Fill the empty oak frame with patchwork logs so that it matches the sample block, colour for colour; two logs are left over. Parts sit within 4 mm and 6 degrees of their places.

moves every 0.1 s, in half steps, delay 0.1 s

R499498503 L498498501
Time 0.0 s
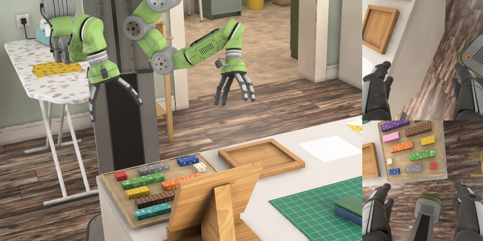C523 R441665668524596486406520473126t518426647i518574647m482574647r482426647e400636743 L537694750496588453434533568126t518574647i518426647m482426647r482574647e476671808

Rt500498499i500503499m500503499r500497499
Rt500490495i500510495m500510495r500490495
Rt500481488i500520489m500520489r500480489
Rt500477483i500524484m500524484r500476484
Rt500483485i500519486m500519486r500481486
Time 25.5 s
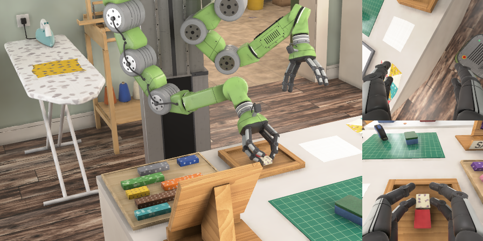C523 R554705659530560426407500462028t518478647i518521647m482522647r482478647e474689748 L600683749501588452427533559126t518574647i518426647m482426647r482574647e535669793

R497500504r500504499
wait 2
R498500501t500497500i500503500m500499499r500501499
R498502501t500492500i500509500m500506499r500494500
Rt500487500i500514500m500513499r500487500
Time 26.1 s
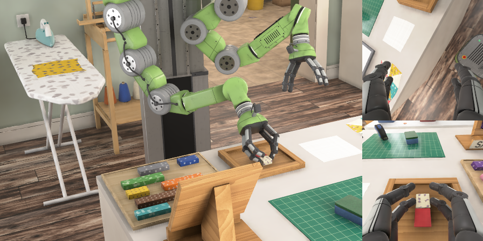C523 R554705659530560426407500462029t518477647i518522647m482523647r482478646e474689748 L600683749501588452427533559126t518574647i518426647m482426647r482574647e535669793

R496496502t500484500i500517500m500520500r500481500
R496482502t500485500i500516500m500518500r500482500
R496468500m500511501r500489500
R484460495
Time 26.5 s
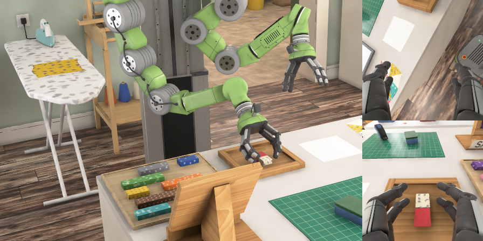C523 R554705659530560426407500462065t518459647i518540647m482541646r482460647e474689748 L600683749501588452427533559126t518574647i518426647m482426647r482574647e535669793

R464458487m500501500
R436462477e477510494
R414468468e463514494
R402474463499502498500e458514497
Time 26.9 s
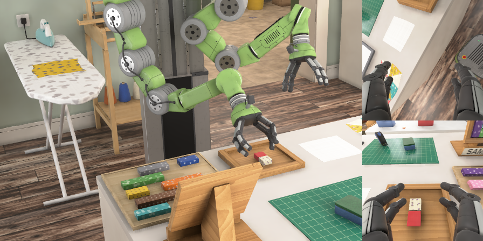C523 R547697656530560426408500462074t518455647i518545647m482545647r482456647e472689747 L600683749501588452427533559126t518574647i518426647m482426647r482574647e535669793

R396480459e454512499
R394488460498500501500e454512499
R393490458498500501500e456510498
R395494458e461508498
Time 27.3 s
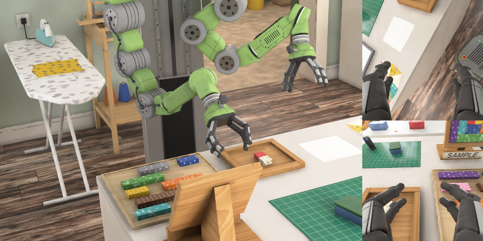C523 R525692648531560426407500462074t518455647i518545647m482545646r482456647e463692746 L600683749501588452427533559126t518574647i518426647m482426647r482574647e535669793

R393498458e462506497
R394500460497502499500e464506496
R394500460e466504495
R394502460e470500491
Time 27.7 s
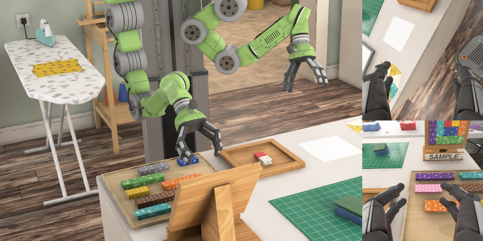C523 R503692638531559425407500462074t518455647i518545647m482545646r482455647e454693746 L600683749501588452427533559126t518574647i518426647m482426647r482574647e535669793

R394504460e473498487
R395508458e472498485
R396508459
R397510461497500499500
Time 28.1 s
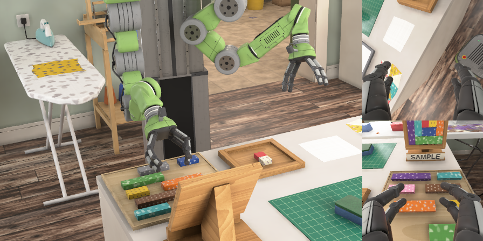C523 R480693629531558425407500462074t518455647i518545647m482545646r482455647e448693743 L600683749501588452427533559126t518574647i518426647m482426647r482574647e535669793

R403516465
R423520472
R447520480498502501500
R472514490
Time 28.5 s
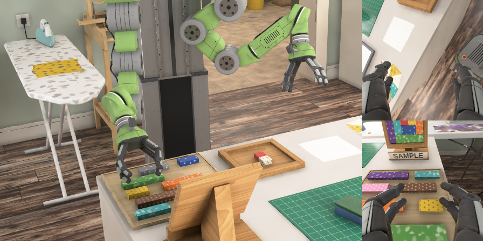C523 R460697621532557424408501462074t518455647i518545647m482545646r482455647e442692739 L600683749501588452427533559126t518574647i518426647m482426647r482574647e535669793

R490504498
hold
R499498503
hold
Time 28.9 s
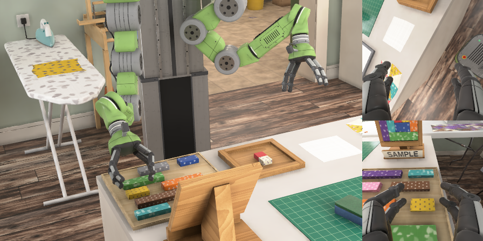C523 R457699620531557424407500463074t518455647i518545647m482545646r482455647e441692739 L600683749501588452427533559126t518574647i518426647m482426647r482574647e535669793

hold
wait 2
R504498503
hold
hold
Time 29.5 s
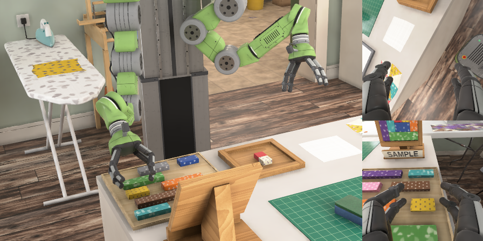C523 R457699620531557424407500463074t518455647i518545647m482545646r482455647e441692739 L600683749501588452427533559126t518574647i518426647m482426647r482574647e535669793

hold
R501516502
R502532504
R502534504
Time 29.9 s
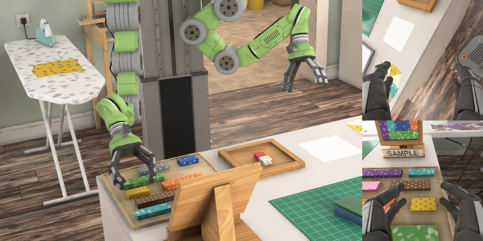C523 R457701620531557424407500463074t518455647i518545647m482545646r482455647e441692739 L600683749501588452427533559126t518574647i518426647m482426647r482574647e535669793

R501528502
R499516503
R499506503
hold
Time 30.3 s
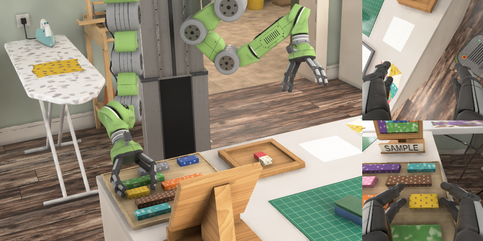C523 R457706620531557424407500463074t518455647i518545647m482545646r482455647e441693741 L600683749501588452427533559126t518574647i518426647m482426647r482574647e535669793

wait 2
Rt500505500i500495500m500495500r500505500
hold
Rt500505500i500495500m500495500r500505500
Rt500503500i500495500m500495500r500505500
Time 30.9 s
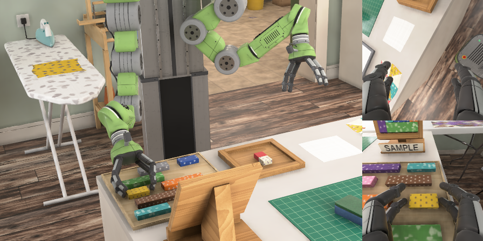C523 R457706620531557424407500463067t518459647i518542647m482542646r482459647e441693741 L600683749501588452427533559126t518574647i518426647m482426647r482574647e535669793

Rt500514498i500480497m500480497r500520497
Rt500503500i500496500m500496500r500504500
R500490500t500497500i500504500m500500501r500499500
R500478500
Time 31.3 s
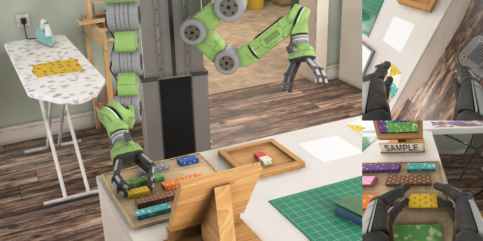C523 R457706620531557424407500463045t518468646i518529646m482538646r482463647e441693741 L600683749501588452427533559126t518574647i518426647m482426647r482574647e535669793

R505468504500496500500m500499500
R514466509500490500500r500501500
R525468514500480500500
R537472519500470500500
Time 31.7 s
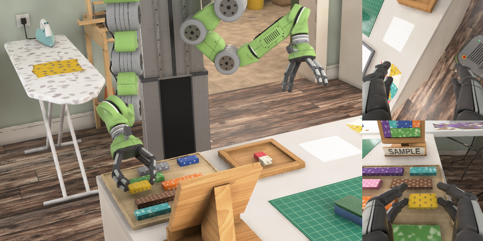C523 R459701621533557425408500460060t518462646i518538646m482539647r482461647e441692740 L600683749501588452427533559126t518574647i518426647m482426647r482574647e535669793

R546478524500464500500m500498499r500502500
R557482527500462500500
R567484530500460500500
R575488536500460500500
